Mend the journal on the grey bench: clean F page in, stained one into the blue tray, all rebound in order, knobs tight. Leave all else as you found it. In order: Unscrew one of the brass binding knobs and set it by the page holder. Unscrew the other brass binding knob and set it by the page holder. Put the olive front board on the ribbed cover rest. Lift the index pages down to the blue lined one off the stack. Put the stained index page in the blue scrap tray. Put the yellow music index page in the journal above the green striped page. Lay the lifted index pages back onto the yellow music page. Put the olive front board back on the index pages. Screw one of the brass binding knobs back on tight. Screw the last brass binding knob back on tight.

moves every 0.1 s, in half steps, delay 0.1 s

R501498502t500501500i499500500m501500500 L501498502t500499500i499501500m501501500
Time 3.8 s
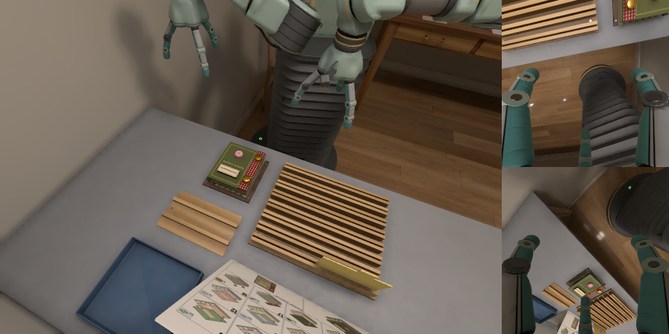C554 R461590407500600500600500492142t500418647i571541647m429541647e522559388 L549600372500600500400500508142t500582647i571459647m429459647e618543382

R501496502t500505500i496498500m504498500 Lt500491500i492505500m508505500
L502496504t500488500i490506500m510506500
Rt500504500i496498500m504498500 Lt500489500i490506500m510506500
Rt500503500i497498500m503498500 Lt500492500i491505500m509505500
Rt500503500i497498500m503498500 Lt500494500i490505500m510505500
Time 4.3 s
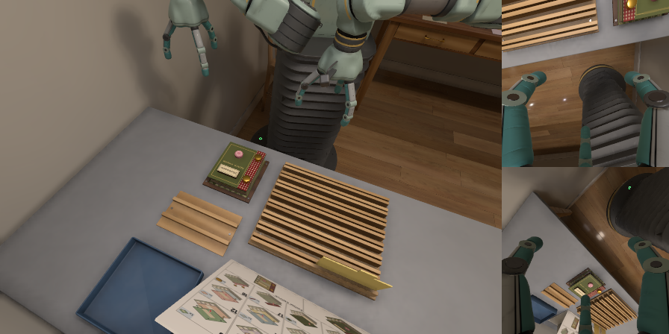C554 R461590407500600501600500492138t500423647i566539647m434539647e522559388 L549600372500600500400500508125t500571647i561465647m439465647e618543382

Rt500503500i497498500m503498500 Lt500495500i490505500m510505500
Rt500503500i497498500m503498500 Lt500495500i490505500m510505500
Rt500503500i497498500m503498500 Lt500493500i490506500m510506500
Rt500503500i497498500m503498500 Lt500492500i490506500m510506500
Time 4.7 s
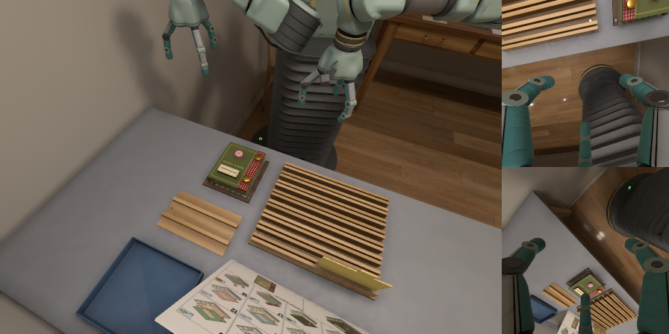C554 R461590407500600501600500492130t500427647i563536647m437536647e522559388 L549600372500600500400500508107t500564647i552470647m448470647e618542382

R504496503t500503500i497498500m503498500 Lt500492500i490506500m510506500
R505494504t500503500i497498500m503498500 L504496503t500492500i490506500m510506500
Rt500503500i497498500m503498500 L504494503t500492500i490506500m510506500
Rt500503500i497498500m503498500 Lt500491500i490506500m510506500
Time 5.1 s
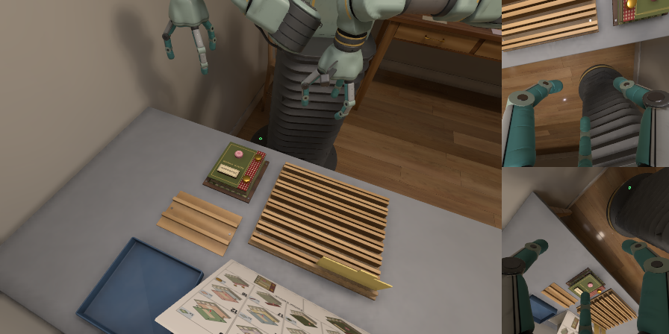C554 R462590407500600501600500492121t500431647i559534647m441534647e522559388 L549600372500600500400500508083t500555647i540476647m460476647e618542382

Rt500503500i497498500m503498500 L502496504t500489500i489506500m511506500
Rt500503500i497498500m503498500 Lt500488500i489507500m511507500
Rt500503500i497498500m503498500 Lt500488500i494504500m506504500
Rt500503500i497498500m503498500 Lt500487500i495503500m505503500
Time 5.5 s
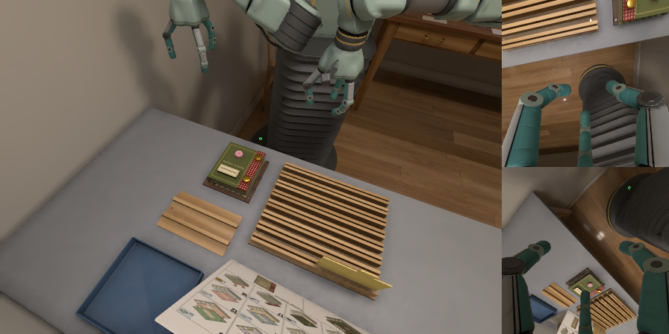C554 R462589407500600500600500492113t500435647i556532647m444532647e522558388 L549599372500600500400500508054t500542647i527484647m473484647e619542382

Rt500503500i497498500m503498500 Lt500487500i497502500m503502500 B505503495
Rt500503500i497498500m503498500 Lt500495498i492504497m508504497 B514509486
Rt500503500i497498500m504498500 Lt500484493i477513488m523513488 B524515476
R505498493t500503500i496498500 Lt500494498i494504497m506504497 B532520468
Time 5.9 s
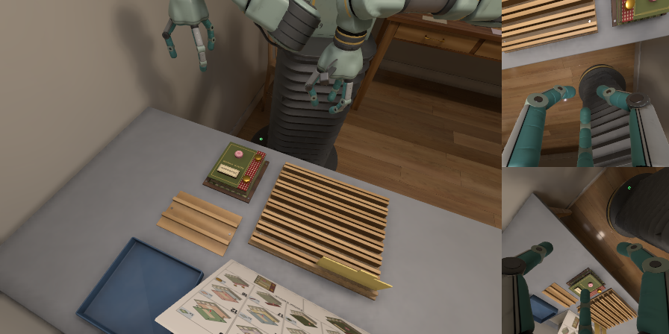C554 R461589408500600500600500490105t500438647i552530647m448530647e522558386 L548599371500600500400500510035t500528647i521488647m479488647e618542379

Rt500503500m504498500 Lt500485495i487508493m513508493 B540524462
Rt500503500i496498500m504498500 Lt500505504i513493506m487493506 B547528455
Rt500503500i496498500m504498500 B552530450
Rt500503500i496498500m504498500 B554531447
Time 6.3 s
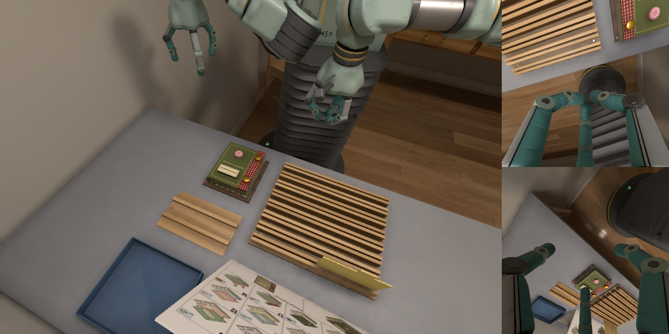C554 R462589402500600501598500482098t500441647i549528647m451528647e520559375 L545599359500600500402500518008t500516642i508495640m492495640e615542358

Rt500503500i496498500m504498500 B554532447
Rt500504500i496498500m504498500 B553531448
Ri496498500m504498500 B551530451
Rt500503500i496498500m504498500 B547527455
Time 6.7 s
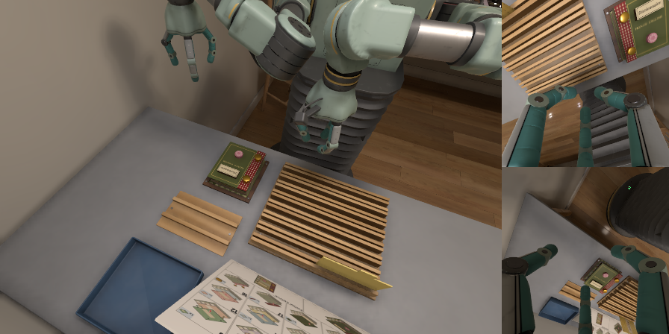C554 R461589396500600501594500467089t500445647i545526647m456526647e514558360 L537600340500600500406500533032t500524647i521488646m479488646e606542329

Rt500504500i496498500m504497500 B540524461
Rt500504500i496497500m504497500 B532519469
Rt500504500i496497500m504497500 B523514477
Rt500505500i496497500m505498500 B513508486
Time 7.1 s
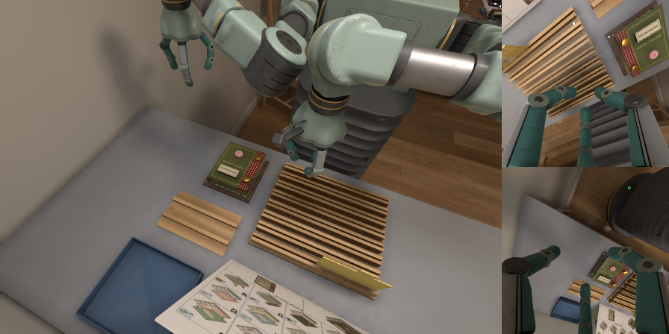C554 R460589389500600501589500455078t500450647i540523647m460523647e509558349 L528600324500600501411500545033t500525647i521488646m479488646e596542307

Rt500505500i495498500m505498500
Rt500505500i495498500m505498500
Rt500505500i495497500m505497500
Rt500505500i495497500m505497500
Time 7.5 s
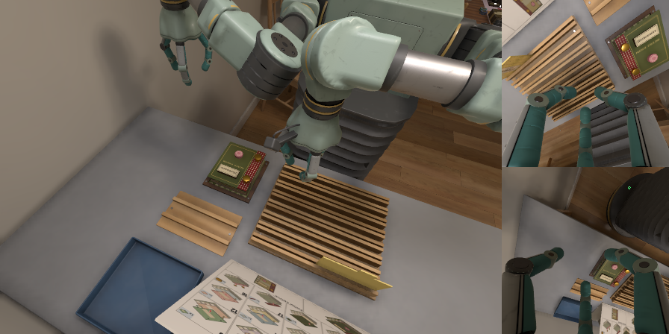C554 R460589389500600500588500453067t500455647i535520647m466520647e507558347 L526599323500600500412500547033t500525647i521488646m479488646e594542303

Rt500505500i495497500m505497500
Rt500506500i495497500m505497500
Rt500506500i495497500m505497500
Rt500506500i495497500m505497500
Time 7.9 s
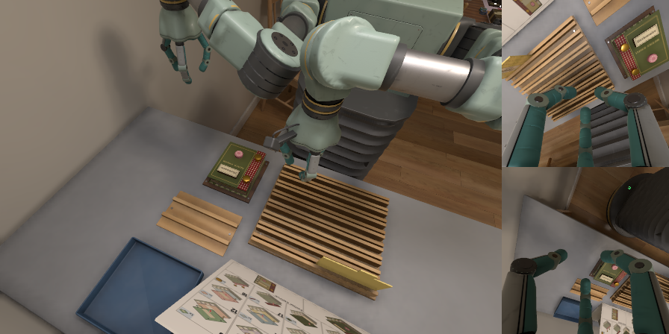C554 R460589389500600501588500453055t500461647i529517647m471517647e507558347 L526599322500600500412500547033t500525647i521488646m479488646e593542303

Rt500506500i495497500m505497500
Rt500506500i495497500m505497500
Rt500506500i495497500m505497500
Rt500506500i495497500m505497500
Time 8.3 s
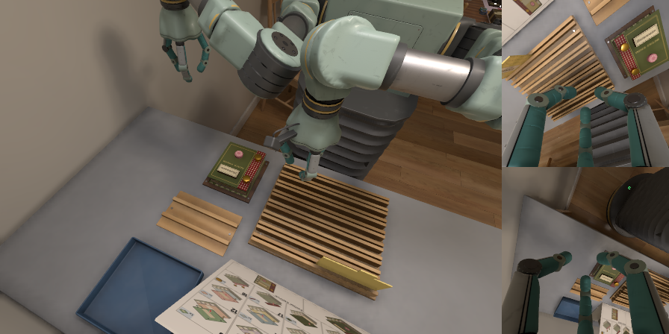C554 R460589389500600500588500453041t500469647i524514647m477514647e507558347 L526599323500600500412500547033t500525647i521488646m479488646e594542303

R503494501t500506500i495497500m505497500 L503494501
R503482501t500506500i495497500m505497500e502490499 L504484503e498488501
R504466503t500506500i495497500m505497500e502474499 L504466503e498472501
R503454501t500506500i495497500m505497500e502462499 L503454501e497460499
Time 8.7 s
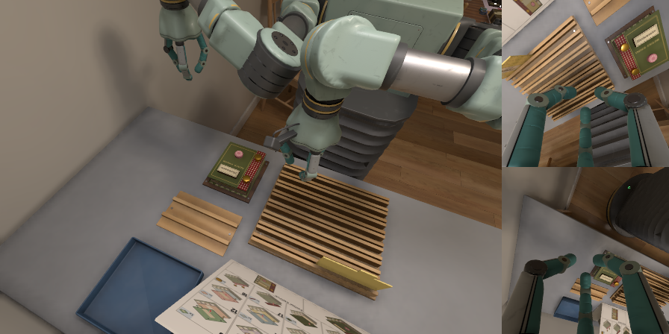C554 R460589389500600500588500453029t500475647i519511647m482511647e508558347 L526599322500600500412500547033t500525647i521488646m479488646e594542304

R504458503t500506500i495497500m505497500e501464497 L503456501e497462499
R503472501t500506499i494497499m505497499 L501472502e497474499
Rt500506499i494497499m505497499 Le497492499
Rt500505500i495497500m505497500
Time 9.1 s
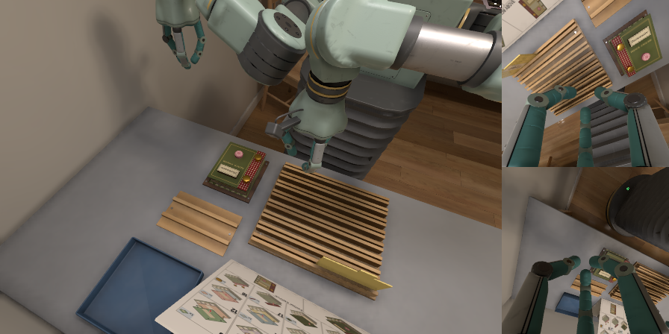C554 R460582389500600500588500453014t500484647i513507647m488507647e508551347 L526592322500600500412500547033t500525647i521488646m479488646e594535303

R501498502t500504500i496497500m504497500
Rt500504500i496497500m504497500
Rt500505500i495497500m505497500
Rt500505500
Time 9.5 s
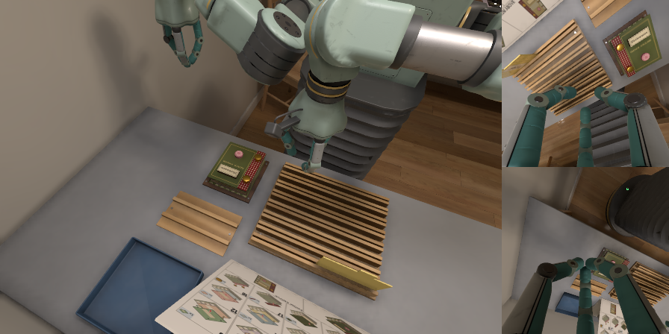C554 R460582389500600500588500453003t500489647i508504647m492505647e508551347 L526592322500600500412500547033t500525647i521488646m479488646e593535303

Rt500505500
R499494503501498502500t500503498i495497497m505497497 L503498501
R496490505504496503500t500505497i492496495m508496495
R490484507507492505500m507496496
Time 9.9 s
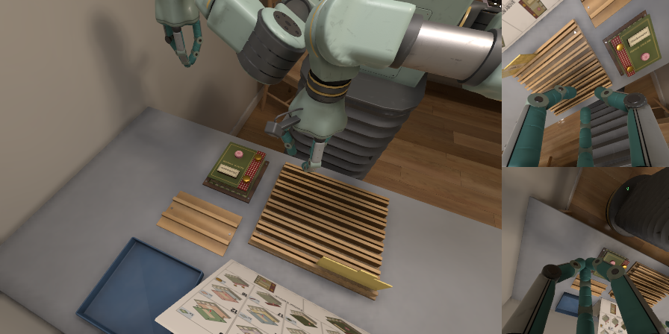C554 R460582389500600500588500453000t500492648i507504648m493504648e507550347 L526592323500600500412500547033t500525647i521488646m479488646e593535303

R484480508511488508500m507496496e491520500
R479476511512484510500t500505498e485526501
R474470511517482511500e483530502
R471464513520480512500i493496496e480524506
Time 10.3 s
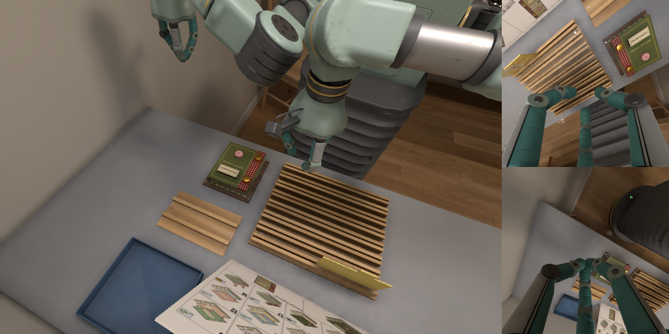C554 R457579390497600505590505458000t500492647i506503648m494503648e506552348 L526592323500600500412500547033t500525647i521488646m479488646e593534303

R467458515524476512500e479526507
R467454515529474512500i494496496e476532506
R466446513534470513500m506496496e472538508
R466442509539468513500e472538508
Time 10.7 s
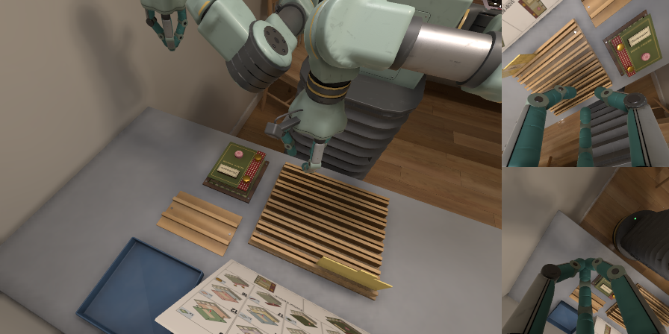C554 R450572393488597519595517474000t500492647i506503648m494503648e502556349 L526592322500600500412500547033t500525647i521488646m479488646e594535304

R467442506544464510500e473546510
R469438501549464508500e469546514
R472432495556464507500e468550517
R477428487561464504500e469554519
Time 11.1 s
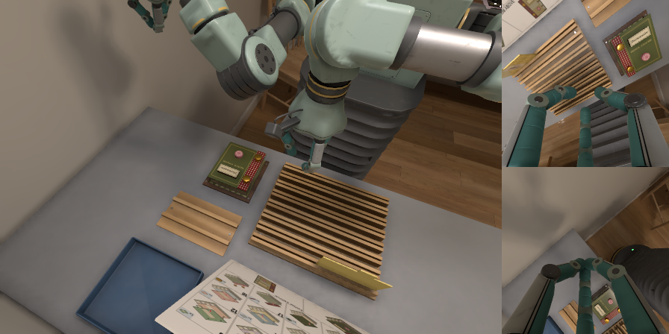C554 R444562395475589539596527500000t500492647i506503647m494503647e497563350 L526592323500600500412500547033t500525647i521488646m479488646e594535304

R480434479568464500500e468560521
R486438469574466494500t500504498e468562524
R489442458581468491500e467560527
R494450446586472486500e469562530
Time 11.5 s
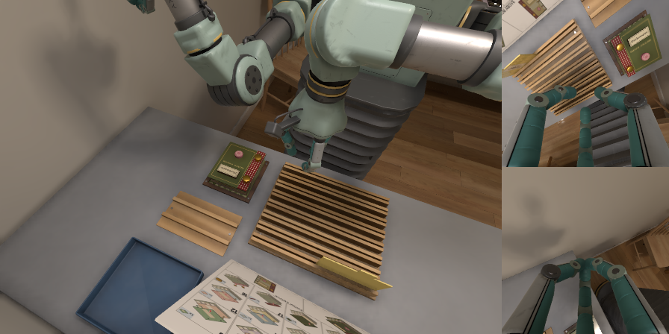C554 R439550392463567564593521531000t500492647i506503647m494503647e491573354 L526592323500600500412500547033t500525647i521488646m479488646e593535303

R498460437591476483500i494497497e467566536
R511468440593488482500e466564539
R539466472588516494500m505497497e457566550
R574458515572546516500e448556560
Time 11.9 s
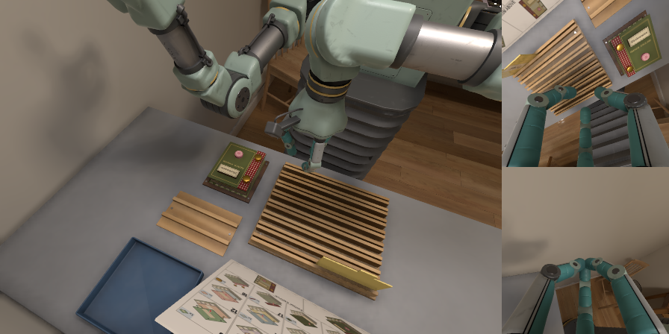C554 R438541382457529585587489548000t500492647i506503648m494503647e485584360 L526592322500600500412500547033t500525647i521488646m479488646e593535303

R605458544554564537500e441548568
R624466545542570548500e442538570
R637484531535570554500e446534569
R640504516533570557500i495496497e450530572
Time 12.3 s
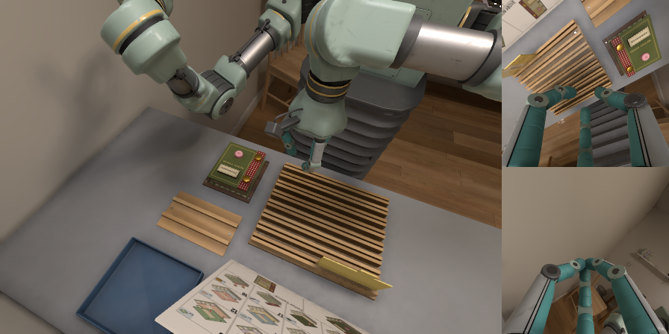C554 R454534386486489598599491513000t500492647i506503648m494503648e475593372 L526592323500600500412500547033t500525647i521488646m479488646e594535303

R640524507524568562500e455524572
R638542508516564568500e455516569
R633556511508560575500e458508566
R625570508504558580500e460502565
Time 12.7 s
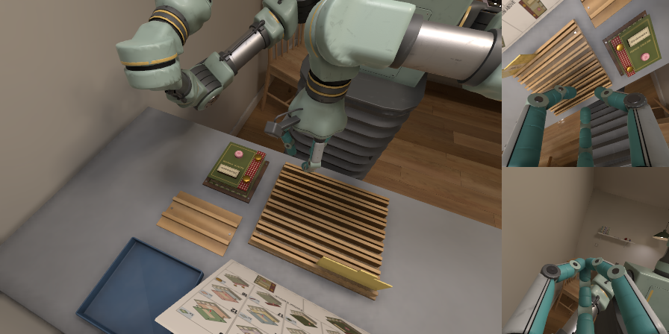C554 R479537388532476592593527475000t500492647i507503648m494503648e466598385 L526592322500600500412500547033t500525647i521488646m479488646e594535303

R616586497505562586500e460496569
R607602475514572594500e455484576
R586606449525578593500e454476579
R559600432532580585500e456466578
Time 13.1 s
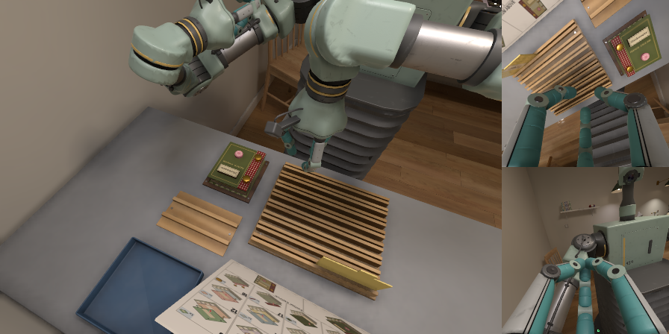C554 R501552386570497571554568450000t500492647i507503648m494503648e458597399 L526592323500600500412500547033t500525647i521488646m479488646e594535303

R533592426536578571500e462464573
R511588428536578563500e465462571
R494586433535576556500e470462571
R479582439531572549500e474464566
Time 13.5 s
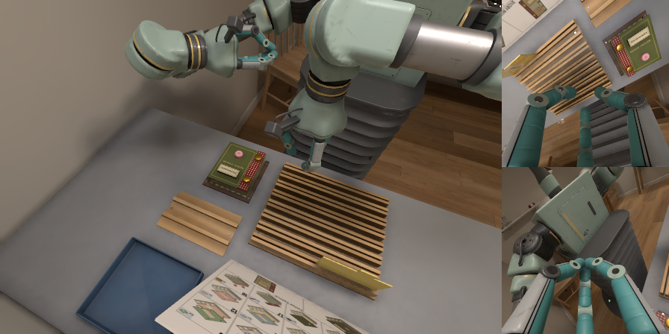C554 R509571373590524535493590457000t500492647i507503648m494503648e451592412 L526592323500600500412500547033t500525647i521488646m479488646e594535303

R467576443527568542500e478464561
R460570451524564537500e483468557
R455564458521560532500e486472555
R451556467518554529500i495497497e490474549
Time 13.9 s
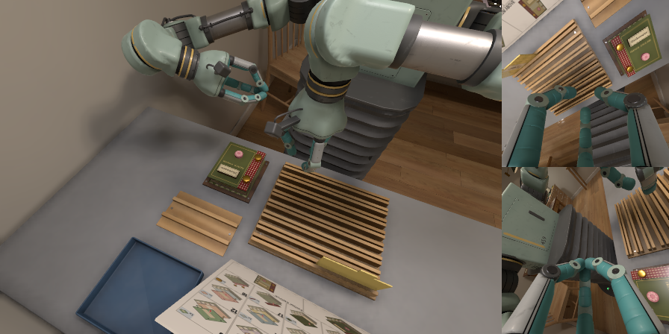C554 R503586361589546503455588485000t500492647i507503648m494503648e447586424 L526592323500600500412500547033t500525647i521488646m479488646e594535303

R451550472515550524500e492476545
R453540480513544520500e494478540
R458534484509540518500e496482534
R462528489508532514500e497486529
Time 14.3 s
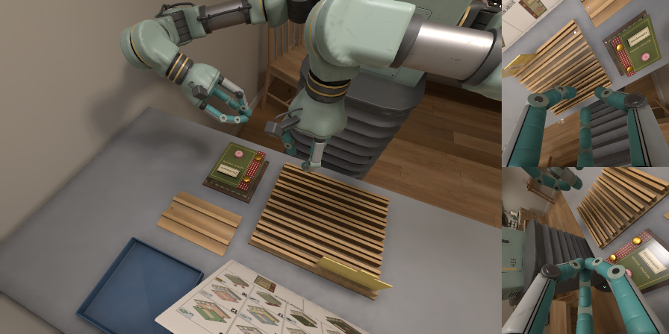C554 R495596356580558484442581508000t500492647i507503647m494503648e445581433 L526592323500600500412500547033t500525647i521488646m479488646e594535303

R468522490506528511500e498488526
R474516494504522507500
R482510496503516505500
R490506498
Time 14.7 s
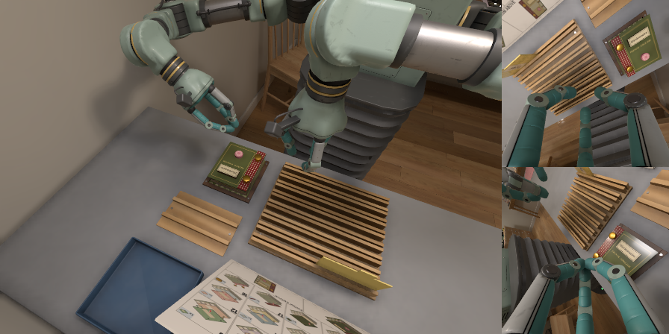C554 R487602353570565471439576525000t500492647i507503647m494503648e444579438 L526592323500600500412500547033t500525647i521488646m479488646e594535303

R497500499501504502500
Rt500503498
hold
hold
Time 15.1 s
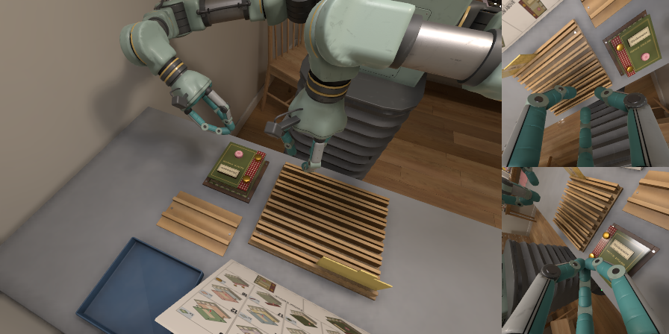C554 R485603352568567469440575528000t500492647i507503647m494503647e444579439 L526592323500600500412500547033t500525647i521488646m479488646e594535303

R502508504t500504498 L483508511500528500500
R502520504 L463520520500554500500
R500528504 L446530527500576500500
R500530504 L442530527498580501500
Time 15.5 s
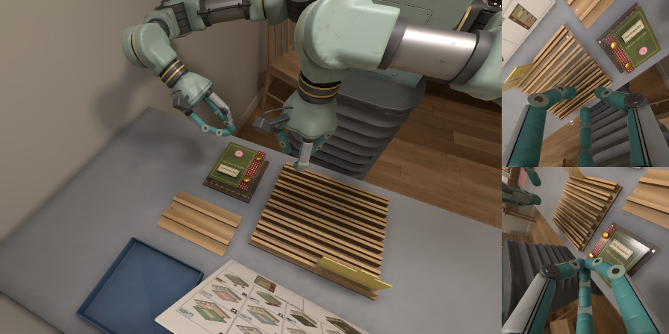C554 R485604352568567469439574528000t500491647i506503647m494503647e445579440 L523593324500600500419500559033t500525647i521488646m479488646e591535305

R500528504 L443530526500580500500
R502528504 L446530527500580500500
R502528504 L446530527501580502500
R501528502 L446530527501580502500
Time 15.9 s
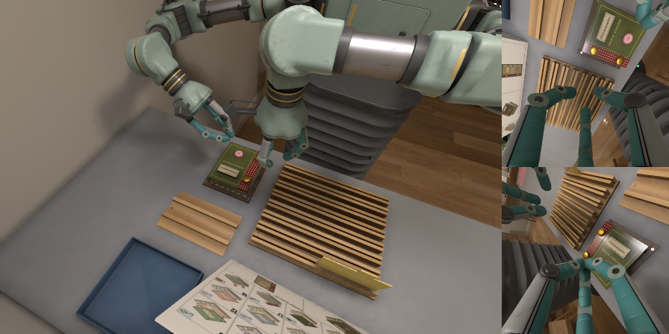C554 R485611353568567469440575528000t500491647i506503647m494503647e445581441 L511600329501600500462500592033t500525647i521488646m479488646e580537310

R499528503 L447532524501580502500
R500528504499500503500 L449538523498580501500
R500528504 L457546521498580501500
R502528504 L465552519500580500500
